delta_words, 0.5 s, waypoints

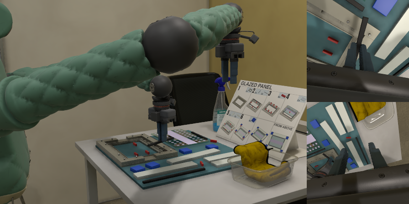R 252 143 1174, 0 100 0, 29 0 -96, 46. L 25 392 1345, 0 100 0, 69 0 -73, 9. Camera 476, -1 18 98, 100 3 0

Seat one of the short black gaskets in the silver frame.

R right 0 L left 60 down 33 near 20 cw 17 close 3
